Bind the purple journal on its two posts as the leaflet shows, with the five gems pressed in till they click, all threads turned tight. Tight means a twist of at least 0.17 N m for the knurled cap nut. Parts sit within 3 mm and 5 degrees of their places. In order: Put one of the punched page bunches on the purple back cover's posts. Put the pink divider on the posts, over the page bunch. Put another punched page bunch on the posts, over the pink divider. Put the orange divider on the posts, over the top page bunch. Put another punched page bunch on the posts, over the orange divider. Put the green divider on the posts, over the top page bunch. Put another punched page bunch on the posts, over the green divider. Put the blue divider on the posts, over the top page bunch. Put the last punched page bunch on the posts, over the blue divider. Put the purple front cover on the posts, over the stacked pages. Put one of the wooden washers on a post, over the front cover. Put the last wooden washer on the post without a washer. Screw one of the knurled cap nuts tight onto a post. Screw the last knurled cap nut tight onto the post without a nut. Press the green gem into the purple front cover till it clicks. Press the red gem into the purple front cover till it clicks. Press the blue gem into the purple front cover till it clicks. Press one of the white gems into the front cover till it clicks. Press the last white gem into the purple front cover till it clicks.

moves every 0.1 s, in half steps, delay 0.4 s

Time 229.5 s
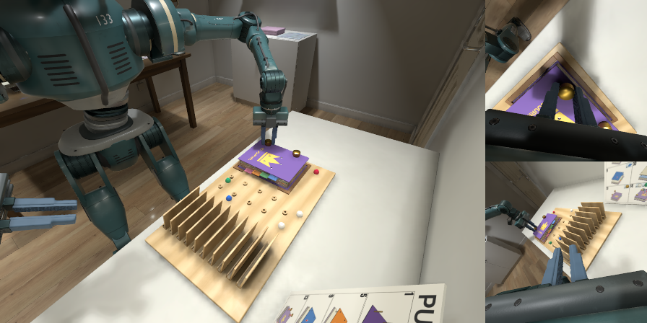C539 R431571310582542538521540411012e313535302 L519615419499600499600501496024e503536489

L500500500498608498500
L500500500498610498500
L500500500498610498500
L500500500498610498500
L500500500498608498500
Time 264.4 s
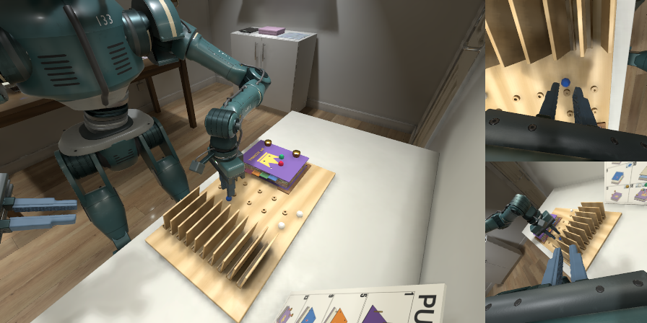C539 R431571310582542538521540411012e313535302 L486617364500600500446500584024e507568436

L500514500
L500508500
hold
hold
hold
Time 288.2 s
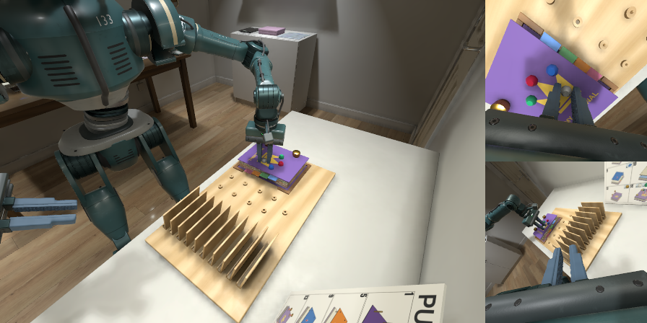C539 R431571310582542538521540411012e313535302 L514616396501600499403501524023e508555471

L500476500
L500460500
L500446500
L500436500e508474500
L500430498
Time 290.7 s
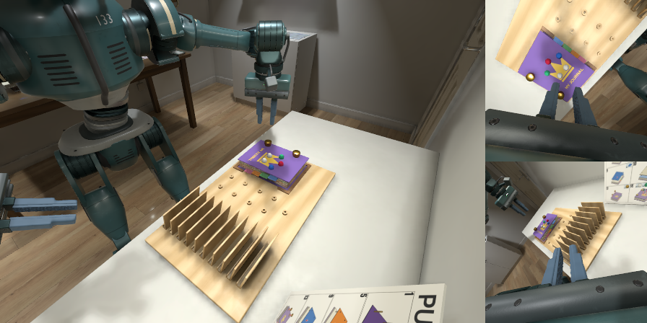C539 R431571310582542538521540411012e313534302 L514580395501600499403501524024e512545468

done
